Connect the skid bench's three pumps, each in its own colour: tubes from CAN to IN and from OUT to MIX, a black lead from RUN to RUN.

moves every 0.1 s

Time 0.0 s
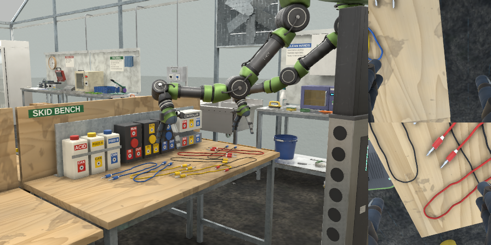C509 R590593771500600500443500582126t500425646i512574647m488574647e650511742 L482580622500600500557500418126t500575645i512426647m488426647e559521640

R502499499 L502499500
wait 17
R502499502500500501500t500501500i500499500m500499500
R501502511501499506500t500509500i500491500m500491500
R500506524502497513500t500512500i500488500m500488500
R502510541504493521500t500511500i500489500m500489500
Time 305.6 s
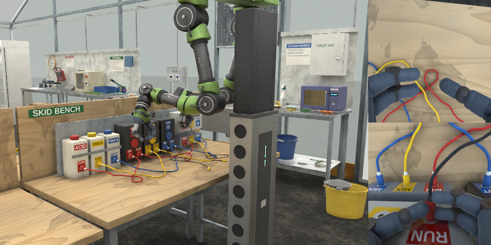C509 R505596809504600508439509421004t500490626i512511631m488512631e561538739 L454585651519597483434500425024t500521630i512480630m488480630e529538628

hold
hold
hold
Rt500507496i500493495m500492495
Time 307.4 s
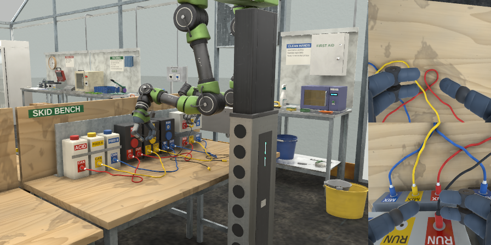C509 R518589803501599511432508427025t500479630i512520631m488520631e571541732 L454585651519597483434500425024t500521630i512480630m488480630e529538628

R560497479502530507500
R557505483502535508500
R553508485502537509500
R549509487502537509500
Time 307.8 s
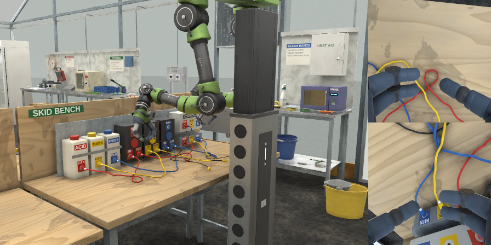C509 R537590797495599514408501461025t500479630i512520631m488520631e583541722 L455584651519597483434500425024t500521630i512480630m488480630e529538628

R546508487503538510500
R544508488503537510500
R543507488503537510500
R542507488503537510500
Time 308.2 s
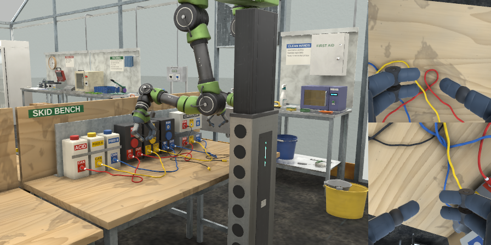C509 R553593793490597521401489506025t500479630i512520631m488520631e589540712 L454584651519597483434500425024t500521630i512480630m488480630e529538628

R541507488503537510500
R541507488503537510500
R541507489503537509500
R541507488502538509500
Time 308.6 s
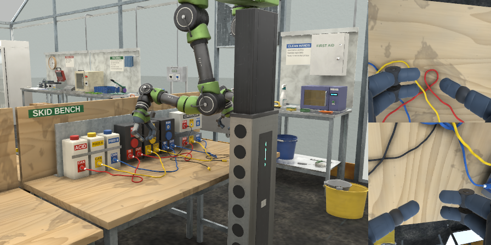C509 R567595789490595529416476549025t500479630i512520630m488520631e590538702 L455584651519597483434500425024t500521630i512480630m488480630e529538628

R541507488502538508500
R543507488501538508500
R544508488501538507500
R546509488500538506500
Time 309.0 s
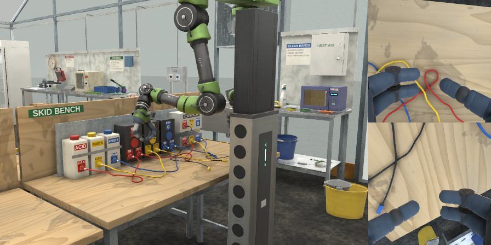C509 R583598785495594534450468581025t500479630i512520631m488520631e584537695 L455584651519597483434500425024t500521630i512480630m488480630e529538628

R547511487499538505500
R550517487499538504500
R552523486499537504500
R550529488495530504500
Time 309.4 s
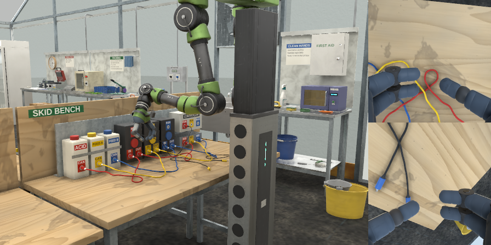C509 R601605780505594533493468594025t500479630i512520630m488520631e573537696 L454584651519597483434500425024t500521630i512480630m488480630e529538628

R546531489491521504500
R538529492488512505500
R531524493488505505500
R519515496
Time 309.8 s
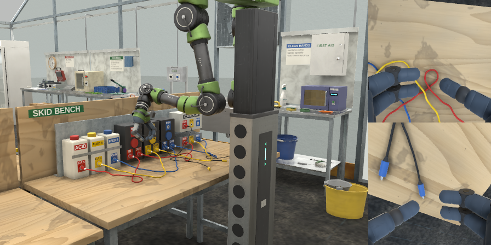C509 R614615777503598519509480598025t500479630i512520630m488520631e572540708 L455584651519597483434500425024t500521630i512480630m488480630e529538628

R509506498496500502500
R502501499
hold
hold
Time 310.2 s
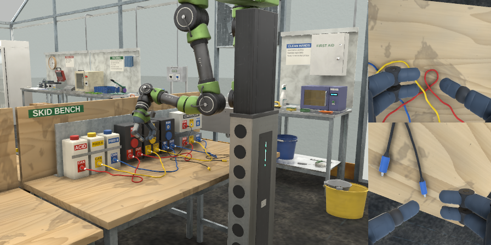C509 R615616777502598517509482598025t500479630i512520630m488520631e573540711 L455584651519597483434500425024t500521630i512480630m488480630e529538628

R500508499499499499500
R500518499499498499500
R500529499499497499500
R500535499499496499500
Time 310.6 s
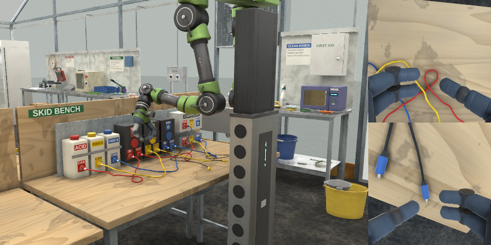C509 R615623777503599516506484598025t500479630i512520630m488520631e574541712 L455584651519597483434500425024t500521630i512480630m488480630e529538628

R499535499499497499500
R499530499
R500521499
R500514499
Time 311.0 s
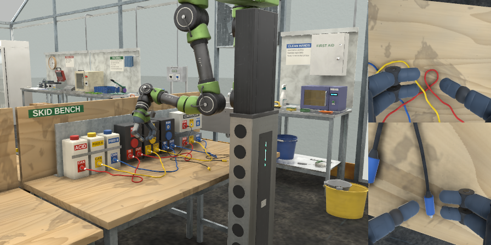C509 R615633776503599515504484599025t500479630i512520630m488520631e576541715 L455584651519597483434500425024t500521630i512480630m488480630e529538628

hold
hold
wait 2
R501501500t500505500i500495500m500495500
R501502500500500499500
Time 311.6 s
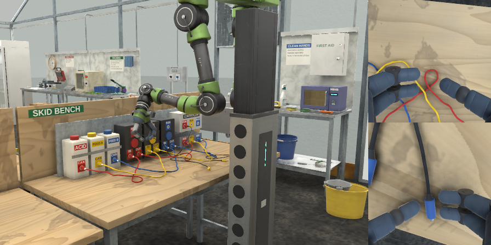C509 R615634776503599516504484599021t500481630i512518631m488518631e576541716 L455584651519597483434500425024t500521630i512480630m488480630e529538628

R501505500t500505500i500495500m500495500
R500507500t500505500i500495500m500495500
R500506500t500505500i500495500m500495500
Ri500495500m500495500
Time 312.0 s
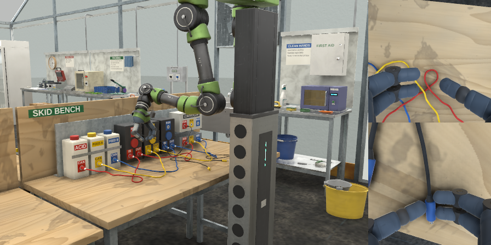C509 R615635776504599515504484599008t500488628i512512631m488513631e576541717 L454585650519597483434500425024t500521630i512480630m488480630e529538628

Rt500498502i500495500m500500499
Rt500500501i500498499m500498499
Rt500506496i500494496m500493496
Rt500512492i500491494m500488494
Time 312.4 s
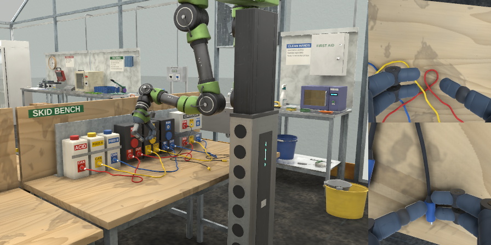C509 R615635776504599515504484599005t500489627i512510630m488512630e576541717 L454585651519597483434500425024t500521630i512480630m488480630e529538628

Rt500514491i500489493m500487493
Rm500488494
Rt500512493
hold
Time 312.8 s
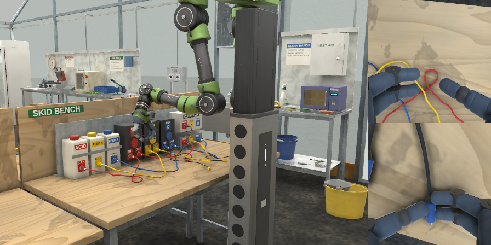C509 R615636776504599516504484599004t500490626i512510629m488512630e576541717 L454584651519597483434500425024t500521630i512480630m488480630e529538628

hold
R501495500501500499500
R502485502503500498500
R507470508505500497500t500511494i500490495m500489494
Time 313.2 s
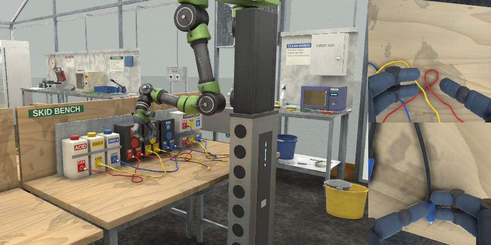C509 R615633777505598518504482598003t500491625i512510630m488511630e576541715 L455584651519597483434500425024t500521630i512480630m488480630e529538628

R514457516507500496500t500509495i500491495
R522454525507500495500
R528458532506500496500
R532463538505500496500t500510494i500490494m500489494
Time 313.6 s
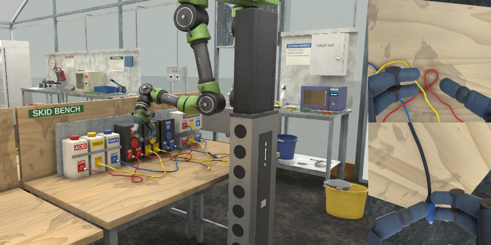C509 R623617786510596525502474597003t500491626i512510630m488511630e575541715 L454584650519597483434500425024t500521630i512480630m488480630e529538628

R533466540505500496500
R532466541506500495500t500511493i500489493m500488493
R530464540506499495500
R525459538505494495500
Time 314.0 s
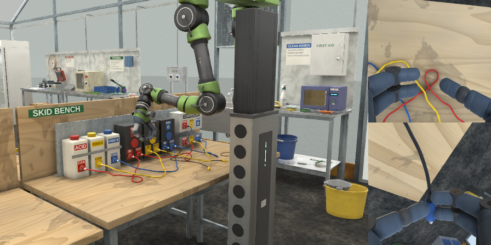C509 R634605801515594532500468595003t500491626i512510630m488511630e581542725 L455584651519597483434500425024t500521630i512480630m488480630e529538628

R519454536503488495500
R511450534500481495500
R506448532498477494500
R502446531496472494500
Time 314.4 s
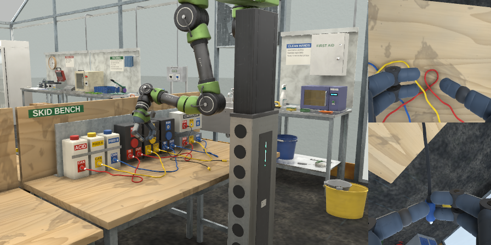C509 R638587814514593535476469592003t500491626i512510630m488511630e586541734 L455584651519597483434500425024t500521630i512480630m488480630e529538628

R499445530495469493500
R495446529494467493500
R488450527494465492500
R474466520494463492500
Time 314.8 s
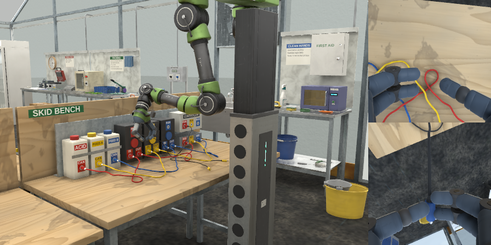C509 R636569824508594533438479576003t500491625i512510630m488511630e589539743 L455584651519597483434500425024t500521630i512480630m488480630e529538628

R459484511494462492500
R449502501494462493500
R446512495494462493500
R447517492493462494500
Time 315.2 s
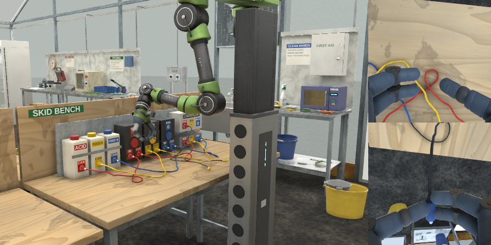C509 R618570825502596527409491540003t500491625i512510630m488511630e584540738 L455584651519597483434500425024t500521630i512480630m488480630e529538628

R448519492492462495500
R448519493492462495500
R448520493492462495500
R446520493492462496500
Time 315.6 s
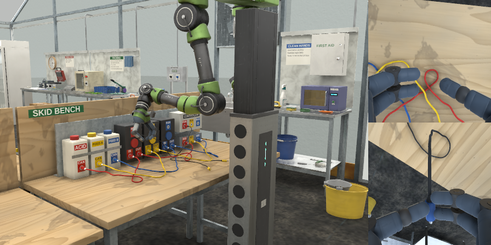C509 R599577823499599517400499495003t500491625i512510630m488511630e581541729 L455584651519597483434500425024t500521630i512480630m488480630e529538628

R445520492492462497500
R443521492493463497500
R443521492495464497500
R442521493496466498500
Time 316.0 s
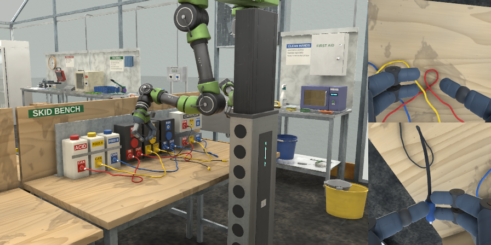C509 R579584820498600507413502451003t500491625i512510630m488511630e580542724 L454584651519597483434500425024t500521630i512480630m488480630e529538628

R442520495496469498500
R441519498497472498500
R441518501498476499500
R441517507499483500500
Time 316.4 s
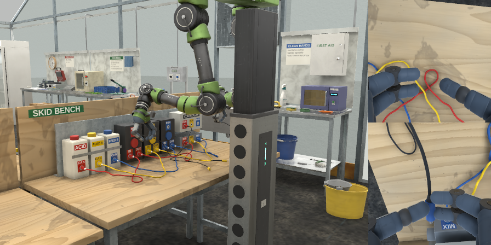C509 R558591820499600503434502425003t500491625i512510630m488511630e580542725 L455584651519597483434500425024t500521630i512480630m488480630e529538628

R443515512499490500500
R449511517
R458508519499499501500
R470505518499500501500
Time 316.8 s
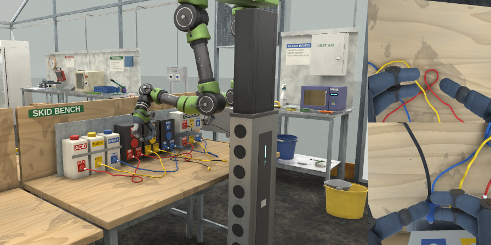C509 R540596826499600501438501421003t500491625i512510630m488511630e574541735 L454585651519597483434500425024t500521630i512480630m488480630e529538628

R480502514
R490500508
R496499503
hold
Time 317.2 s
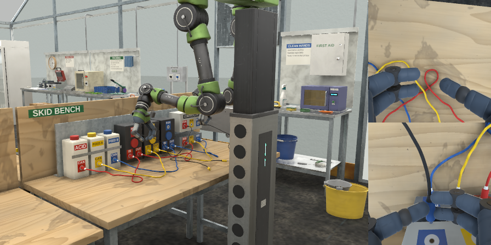C509 R536596829499600501438500421003t500491625i512510630m488511630e571540740 L454584651519597483434500425024t500521630i512480630m488480630e529538628

hold
hold
R496499504503500498500
R491498508506500496500
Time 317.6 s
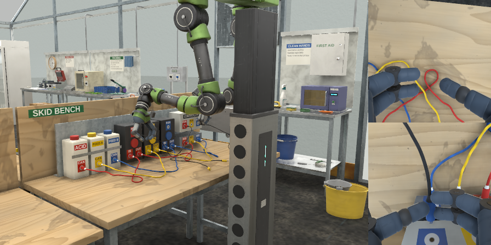C509 R535596830500600503438502421003t500491625i512510630m488511630e570540741 L455584651519597483434500425024t500521630i512480630m488480630e529538628

R487498511507499496500
R486498511
R488498510502500499500
R490498508
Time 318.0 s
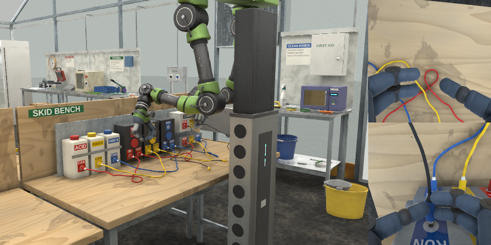C509 R530596834503600508439508421003t500491625i512510630m488511630e567539744 L454584651519597483434500425024t500521630i512480630m488480630e529538628

R495499505
hold
hold
hold
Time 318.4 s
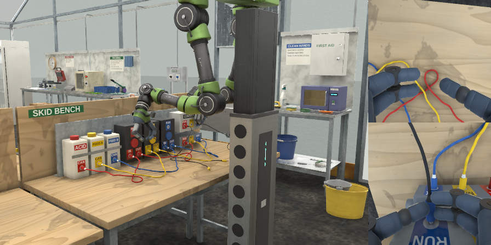C509 R530596834503600508439508421002t500491625i512510630m488511630e566538745 L455584651519597483434500425024t500521630i512480630m488480630e529538628

hold
R495499504
R492499507
R489499509
R488498510
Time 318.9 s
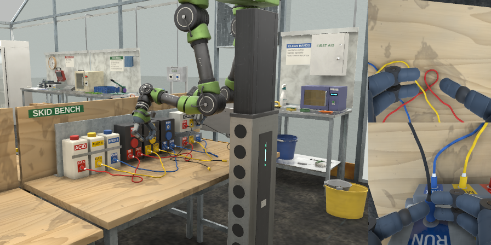C509 R529596835504600508439508422003t500491625i512510630m488511630e565537747 L455584650519597483434500425024t500521630i512480630m488480630e529538628

R489499509
R489499509
hold
hold
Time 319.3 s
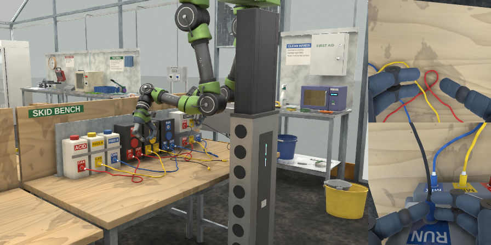C509 R529596835504600507438508422003t500491625i512510630m488511630e564537748 L455584650519597483434500425024t500521630i512480630m488480630e529538628

hold
R497499503
R502499498
R503500498
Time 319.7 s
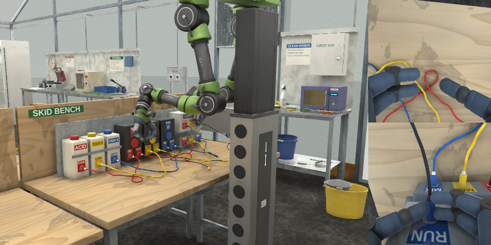C509 R528595835503600508439508421003t500491626i512510630m488511630e565537747 L455584651519597483434500425024t500521630i512480630m488480630e529538628

R502500498
hold
R501500498
hold
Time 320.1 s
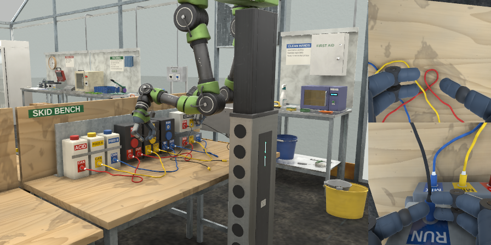C509 R529595835503600508439508421003t500491626i512510630m488511630e565538746 L454584651519597483434500425024t500521630i512480630m488480630e529538628

hold
hold
Rt500509494i500490494m500489494
Rt500501499i500498497m500497497
Rt500492503i500507500m500506500
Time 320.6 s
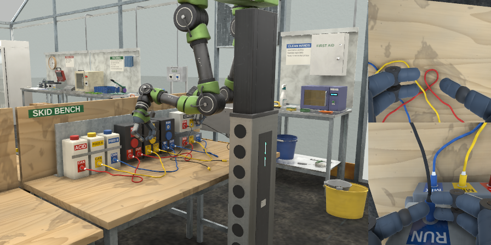C509 R529596835503600508439508421003t500491626i512510630m488511630e565538746 L454585651519597483434500425024t500521630i512480630m488480630e529538628

Rt500488504i500510501m500509501
Rt500487504i500511501m500509501
Rt500492502i500506501
Rt500498501m500502500
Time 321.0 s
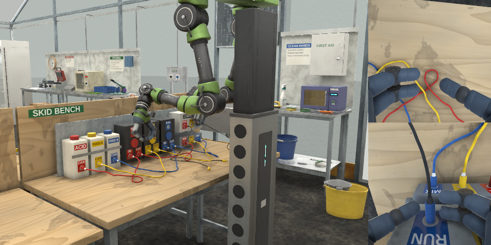C509 R529596835503600508439508421025t500478629i512520630m488520631e566538746 L455584651519597483434500425024t500521630i512480630m488480630e529538628

hold
Rt500501500
hold
R504495496502500501500
R511487490504500502500
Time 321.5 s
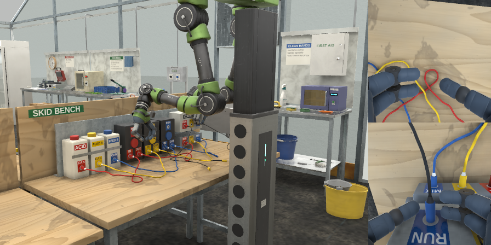C509 R530595834503600509439509422025t500479630i512520631m488520631e566538745 L454584651519597483434500425024t500521630i512480630m488480630e529538628

R521481481507504503500
R531478472508511504500
R535482467509520506500
R534489468508528507500
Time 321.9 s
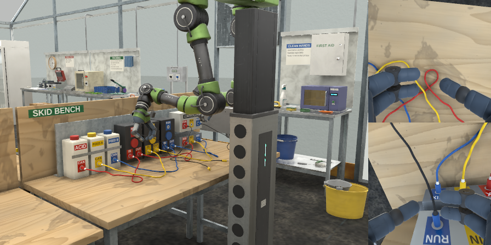C509 R540588825499598519427512433025t500479630i512520631m488520631e574541733 L455584651519597483434500425024t500521630i512480630m488480630e529538628

R530498472507533509500
R527503475507536510500
R525505477506536511500
R524506478505536511500
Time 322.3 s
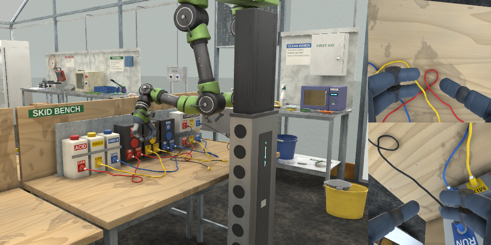C509 R549589817497596528404505471025t500479630i512520631m488520631e580542724 L454585651519597483434500425024t500521630i512480630m488480630e529538628

R523505479505536512500
R522505480504536513500
R521505480504536514500
R520504481504536515500
